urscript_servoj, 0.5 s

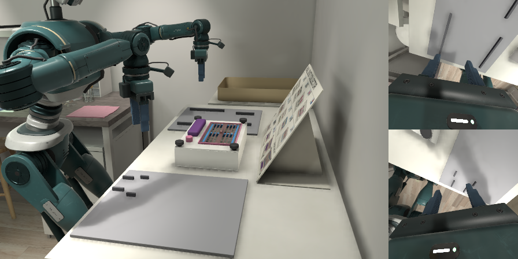R joints 79 76 -68 128 -85 101 22, 343 -304 169, 1 0 -100, 50 -87 0, 60. L joints 93 58 -85 91 -88 98 -150, 490 337 172, 0 0 -100, -5 -100 0, 60. Torso joints 354. Base. Camera 534 -1227 462, -5 95 -32, 100 5 -2
servoj([1.3793, 1.3184, -1.1814, 2.2260, -1.4846, 1.7545, 0.3839]) # right
rq_move(117) # right
servoj([1.6237, 1.0137, -1.4835, 1.5850, -1.5421, 1.7073, -2.6185]) # left
rq_move(117) # left
set_torso([0.354])
set_base([0.000, 0.000, 0.0000])

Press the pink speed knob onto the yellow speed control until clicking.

servoj([1.3778, 1.3552, -1.1735, 2.2373, -1.4705, 1.7587, 0.3609]) # right
servoj([1.6238, 1.0136, -1.4837, 1.5856, -1.5429, 1.7074, -2.6179]) # left
set_base([0.000, 0.000, 0.0001])
